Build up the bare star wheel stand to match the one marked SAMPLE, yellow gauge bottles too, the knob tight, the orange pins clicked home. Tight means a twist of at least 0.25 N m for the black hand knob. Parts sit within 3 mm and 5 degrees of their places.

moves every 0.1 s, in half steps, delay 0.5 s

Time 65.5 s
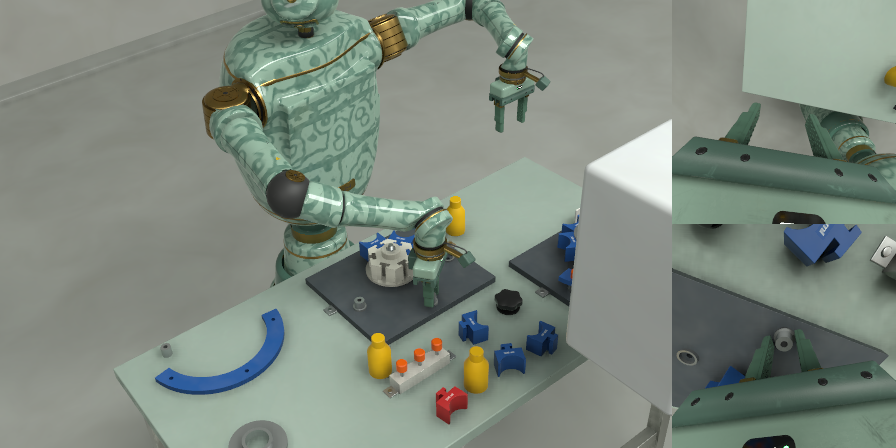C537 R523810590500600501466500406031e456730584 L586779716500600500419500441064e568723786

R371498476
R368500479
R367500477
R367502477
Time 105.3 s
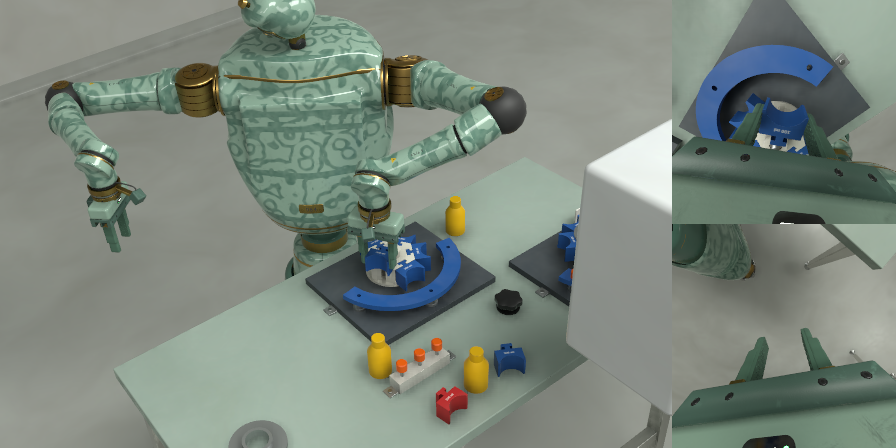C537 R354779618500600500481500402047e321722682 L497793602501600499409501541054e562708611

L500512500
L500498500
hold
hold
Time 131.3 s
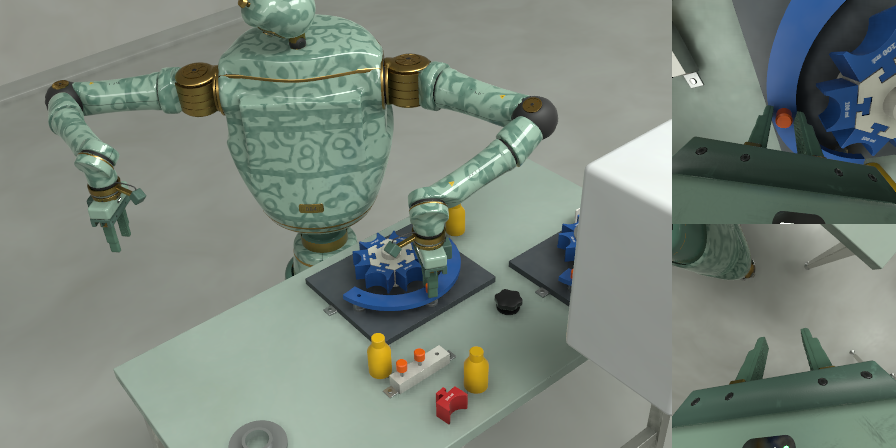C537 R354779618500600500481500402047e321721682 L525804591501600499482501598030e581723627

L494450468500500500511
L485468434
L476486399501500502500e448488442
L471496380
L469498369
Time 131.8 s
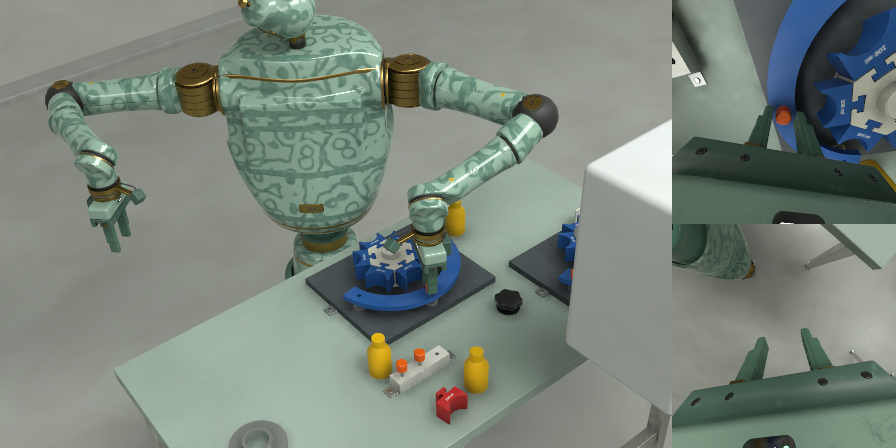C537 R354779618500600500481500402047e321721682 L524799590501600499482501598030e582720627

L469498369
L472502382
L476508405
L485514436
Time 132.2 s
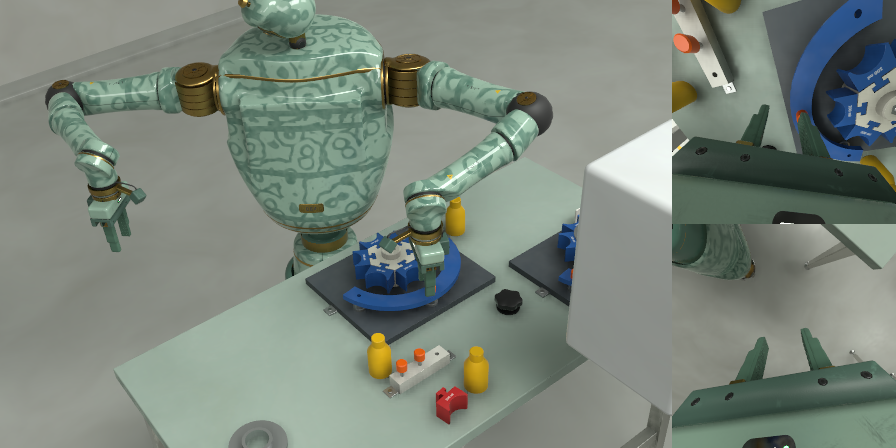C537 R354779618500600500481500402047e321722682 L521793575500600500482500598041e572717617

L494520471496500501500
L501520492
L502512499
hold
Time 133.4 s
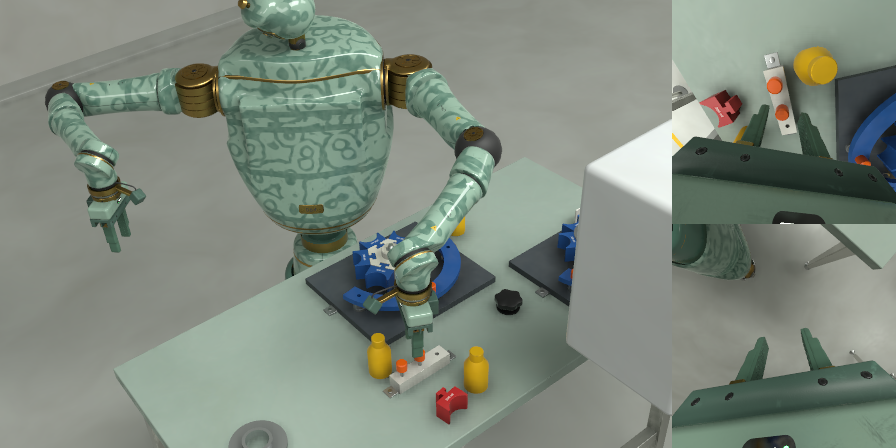C537 R354779618500600500481500402047e321722682 L513797543499600500482500598041e549725603

L508528501e496510498
L503518500
L500508500
L498506501500500500460
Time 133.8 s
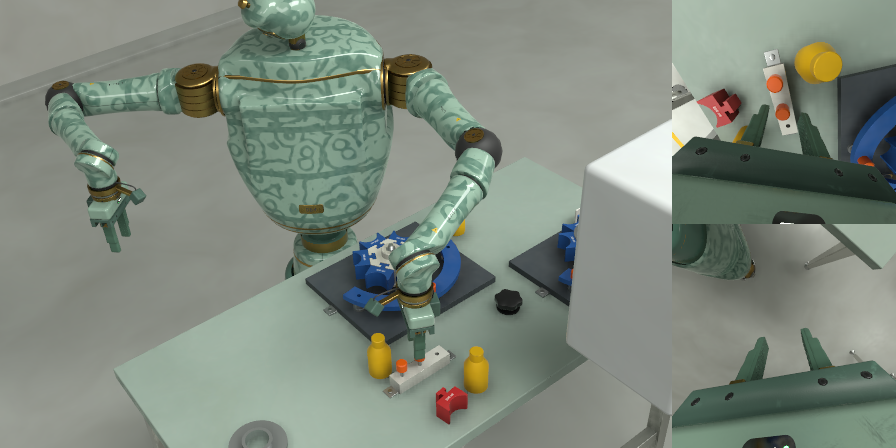C537 R354779618500600500481500402047e321722682 L515800543501600500482500598041e550726603

hold
hold
hold
L501498502
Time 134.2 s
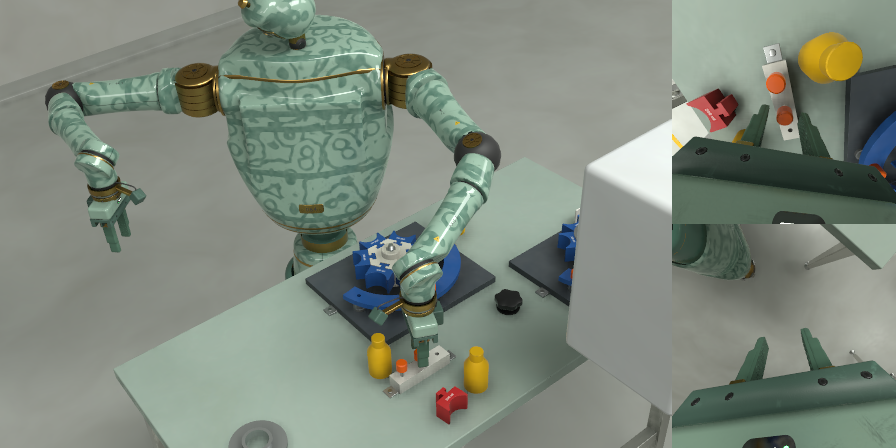C537 R354779618500600500481500402047e321722682 L516805543501600500482500598041e549728603

L501492502
L501480502
L500452503
L498428507
L485420526502500499500
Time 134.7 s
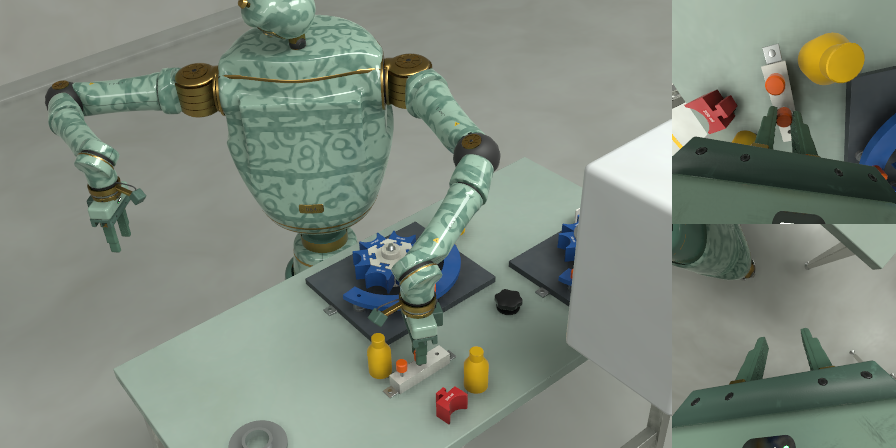C537 R354779618500600500481500402047e321722682 L516805543501600500482500598020e549728603

L469428550
L452452579
L440476602e523462514
L433492613
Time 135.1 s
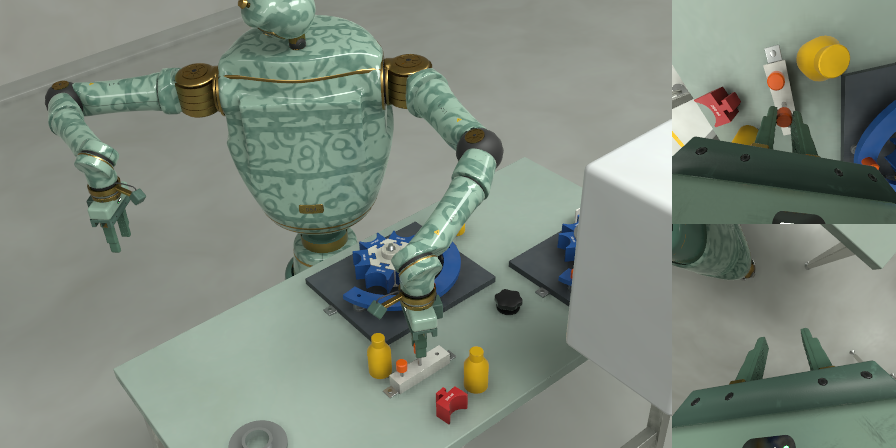C537 R354779618500600500481500402047e321722682 L516796543501600500482501598020e551723604

L430498615
L432500614
L434502610
L445510592
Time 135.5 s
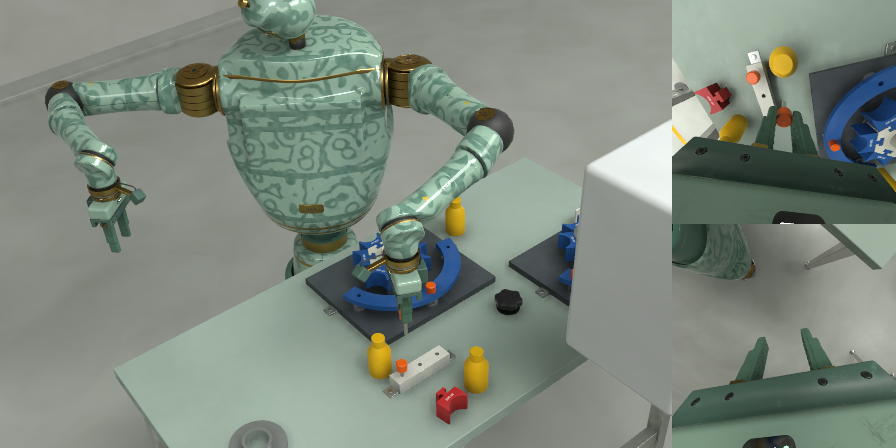C537 R354779618500600500481500402047e321722682 L506785558501600499482501598020e557714607

L459518569
L477524538
L492524515
L498516504
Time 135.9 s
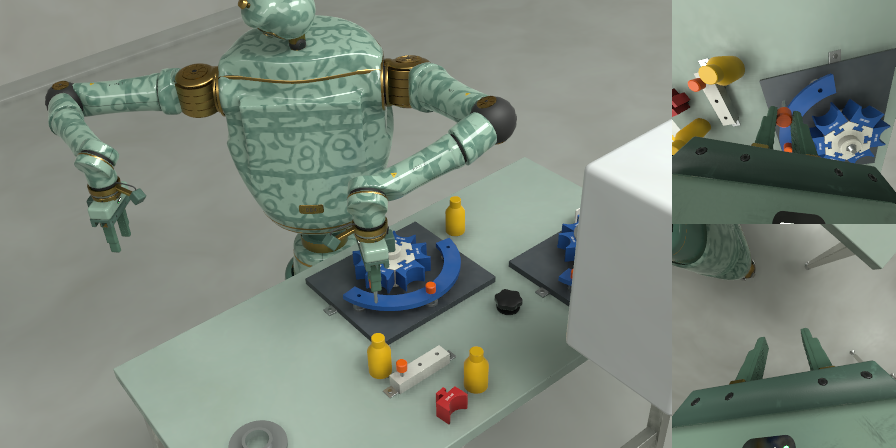C537 R354779618500600500481500402047e321722682 L492785581501600499482501598020e556710607

L498506501
hold
hold
hold
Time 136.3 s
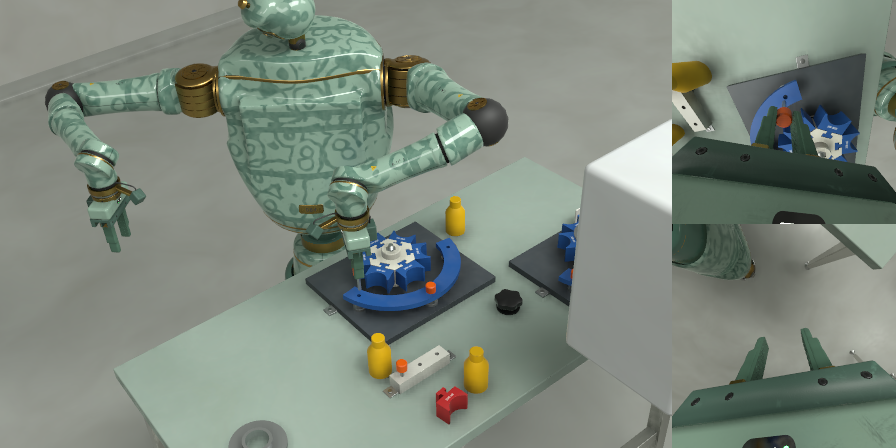C537 R354779618500600500481500402047e321722682 L486790590501600500482500598020e552711605

hold
hold
L500500500
L500502500497500500500
L500504500
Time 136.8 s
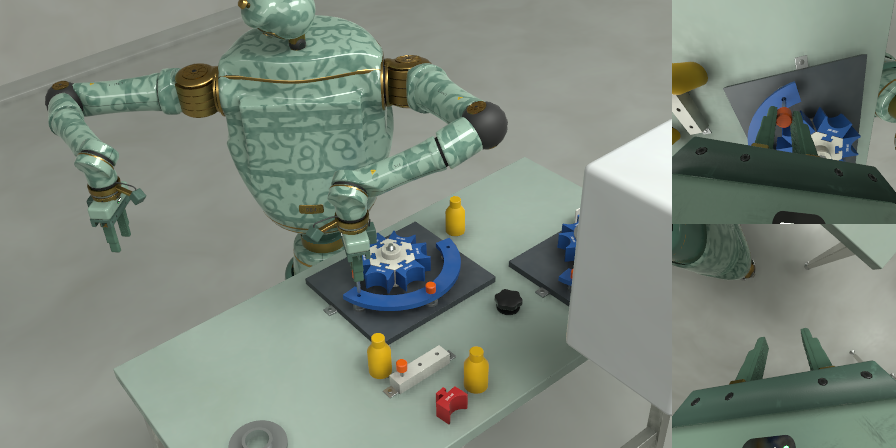C537 R354779618500600500481500402047e321722682 L486791590500600500482500598020e552712605

L498508501
L500510500
L500510500
L500508500
L500510500
L500510500
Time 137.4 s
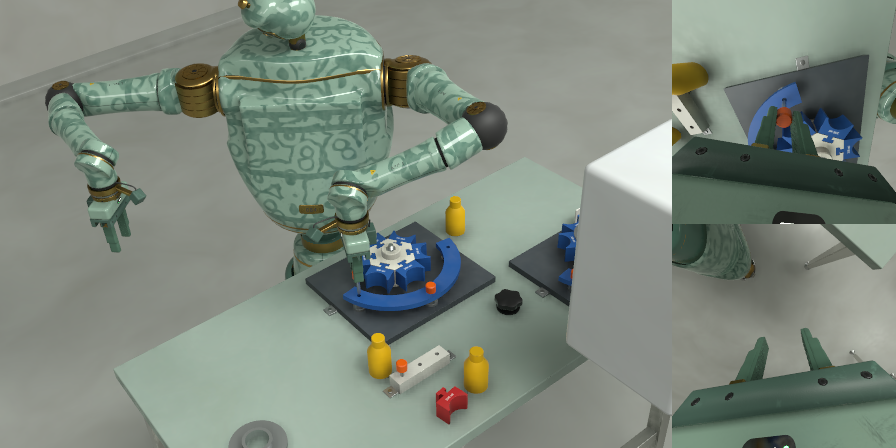C537 R354779618500600500481500402047e321722682 L486792590501600498482502598020e552712604

L500510500
L500510500
L500510500
L500510500
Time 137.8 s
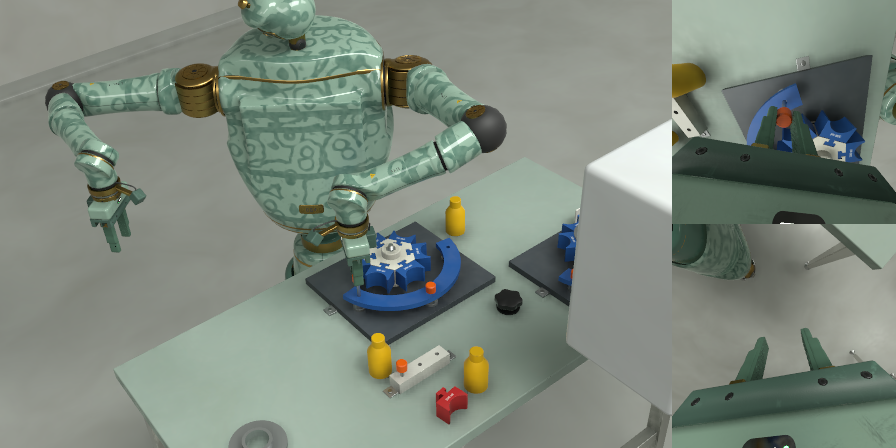C537 R354779618500600500481500402047e321722682 L486794590501600499482502598020e551714604

L500508500
L500510500
L500512500
L500514500
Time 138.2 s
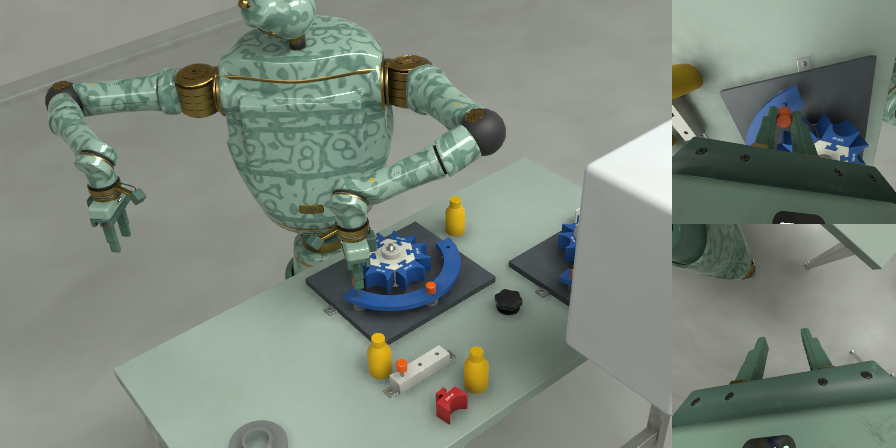C537 R354779618500600500481500402047e321722682 L485796590501600499482502598020e551715604

L500512500
L500512500
L500514500
L500518500
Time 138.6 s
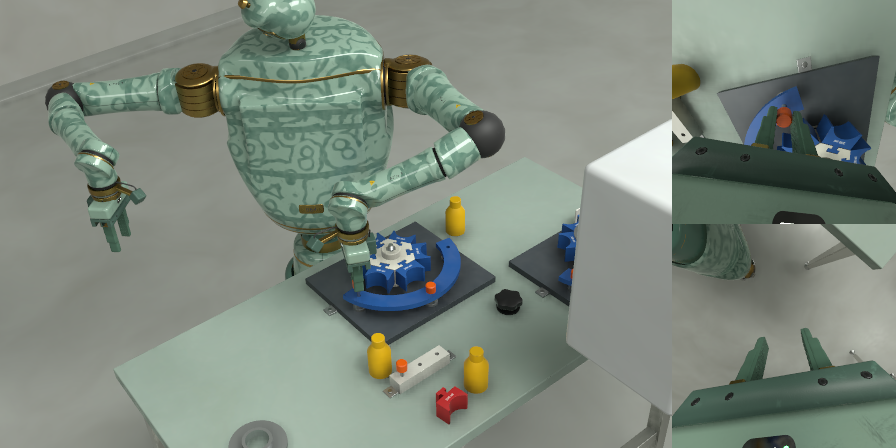C537 R354779618500600500481500402047e321722682 L485798590501600499482502598020e551717604

L502520499
L500518500
L500518500
L500518500
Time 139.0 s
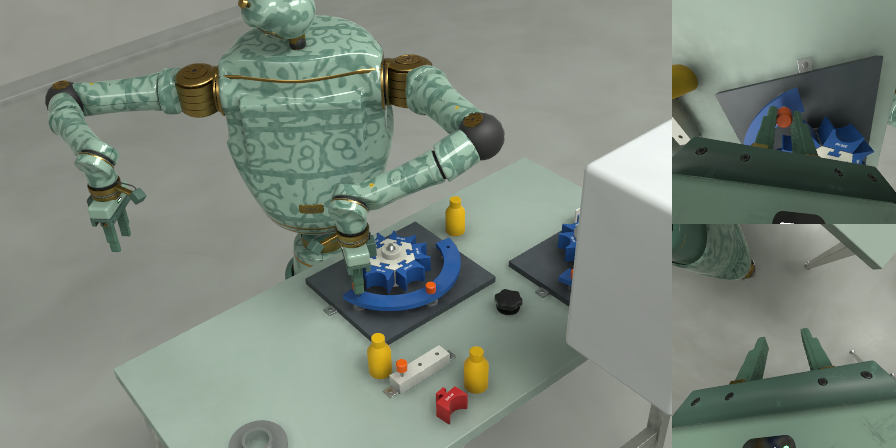C537 R354779618500600500481500402047e321722682 L485799590501600498482502598020e551717603

L500518500
L500518500
L500518500
L500514500
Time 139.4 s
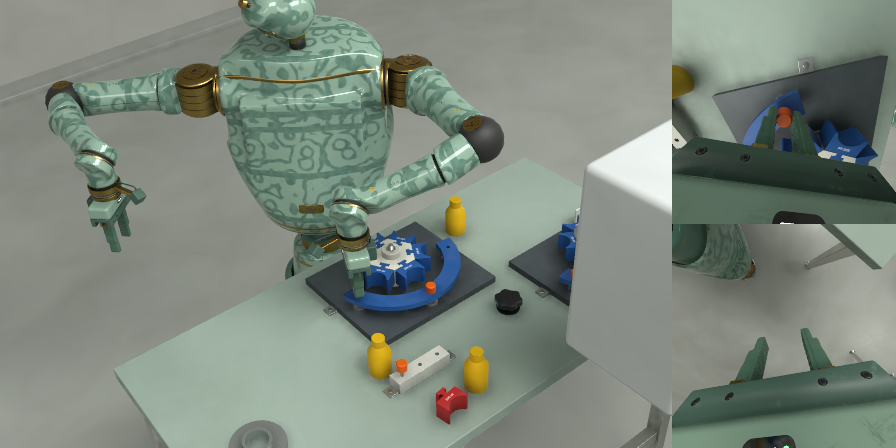C537 R354779618500600500481500402047e321722682 L485802590501600498482502598020e550719603

hold
hold
L500508500
L500502500
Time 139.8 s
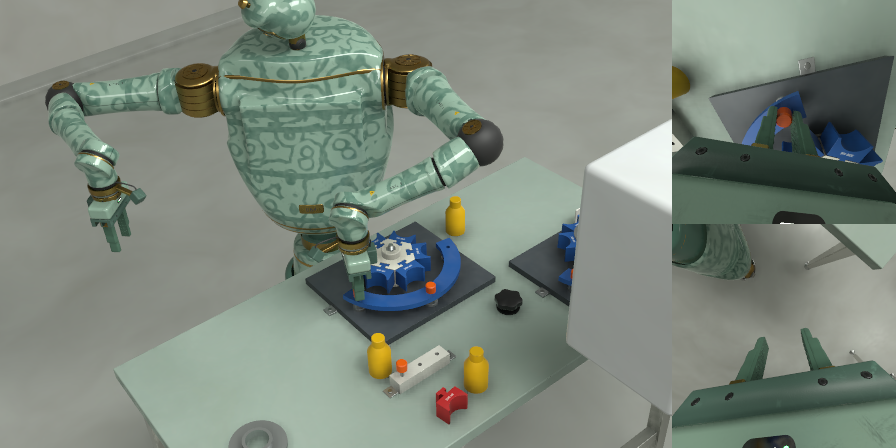C537 R354779618500600500481500402047e321722682 L485804590501600498482502598020e550721603

L500500500
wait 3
L500498500
hold
hold
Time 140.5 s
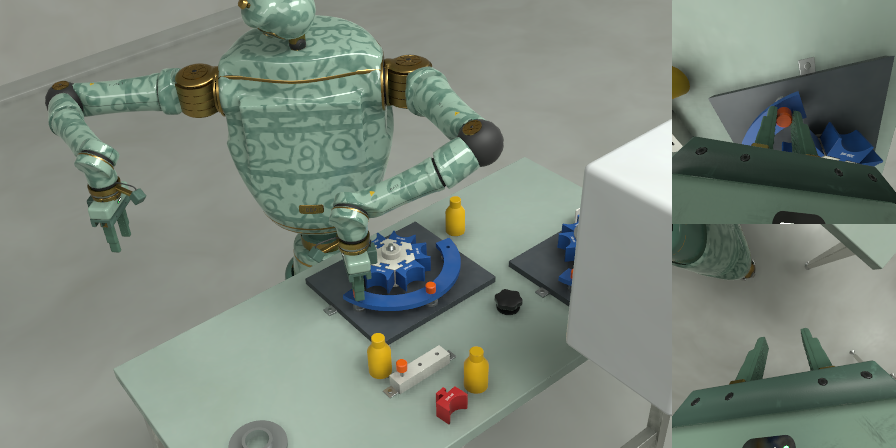C537 R354779618500600500481500402047e321722682 L486804590501600499482502598020e550720603

hold
L500498500500500500510
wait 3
L500496500
L500490500
L501472502
L505448503
L522426504
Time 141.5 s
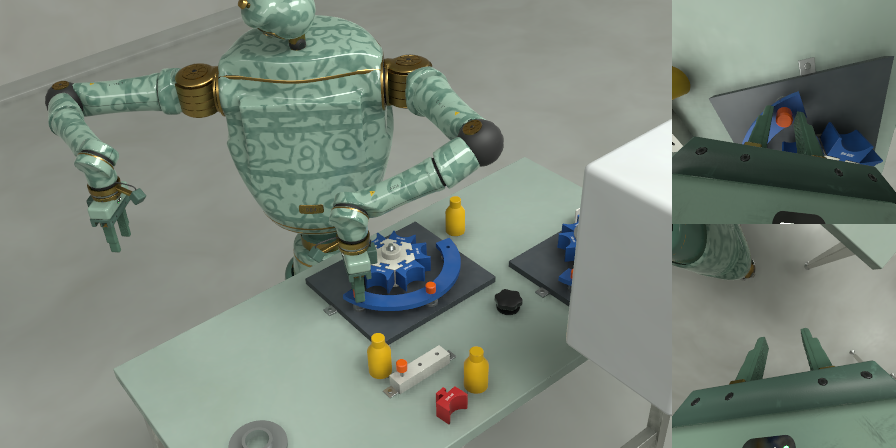C537 R354779618500600500481500402047e321722682 L485804590501600499482502598030e550720603

L548414509
L577418516
L602434520
L616458524
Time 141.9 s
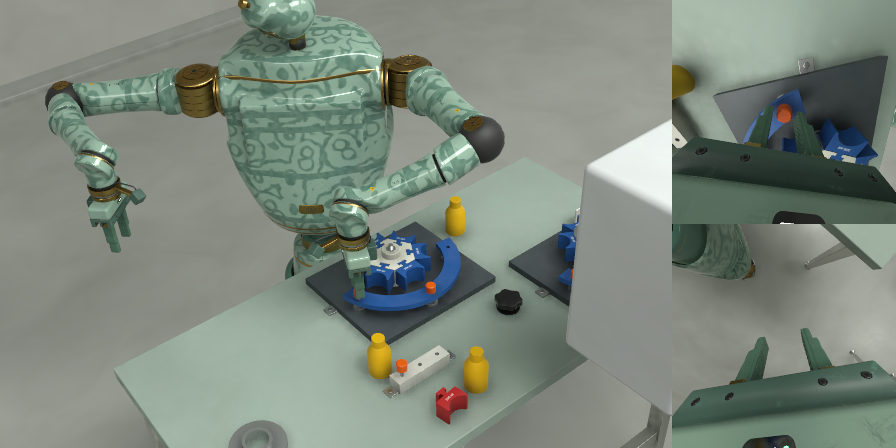C537 R354779618500600500481500402047e321722682 L486798590501600498482502598030e551716604

L623480526503500500500
L624494525
L622500525
L622500525
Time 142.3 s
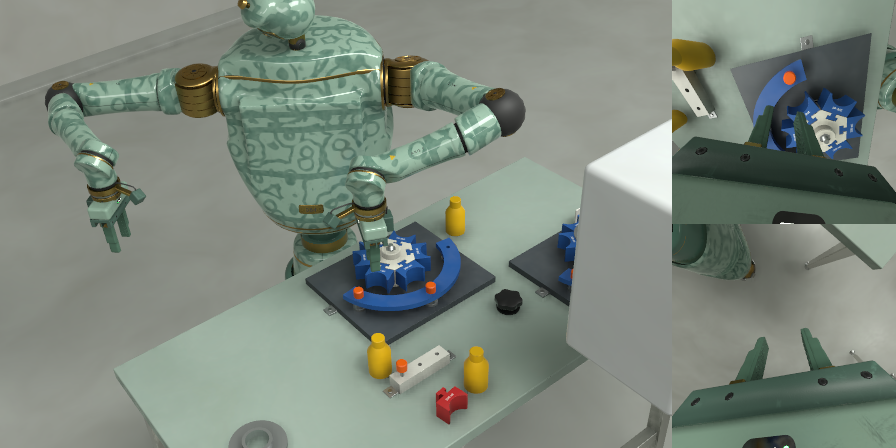C537 R354779618500600500481500402047e321722682 L501781592500600498482502598030e567707614

L620500523502500499500
L616502521
L605502521
L582500516
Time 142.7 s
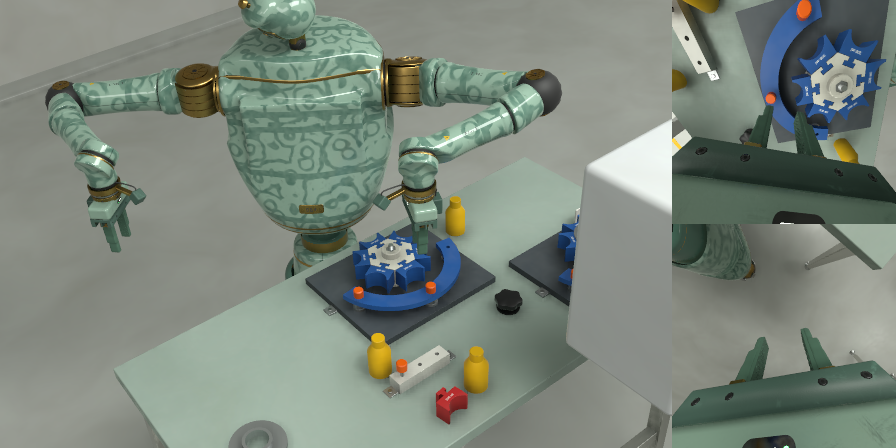C537 R354779618500600500481500402047e321722682 L526779598499600499482501598030e587712636

L550500509
L524500503
hold
L501500502500500500500
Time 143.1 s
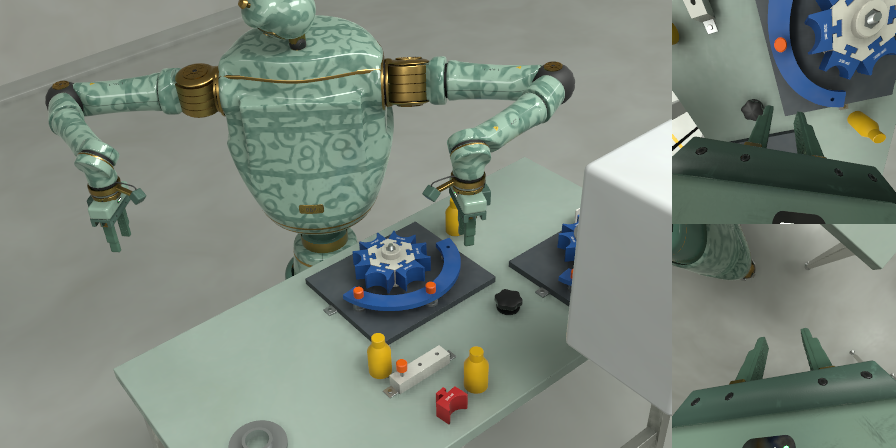C537 R354779618500600500481500402047e321722682 L548779602499600499482500598030e595718653

hold
L501500502
hold
B500500502
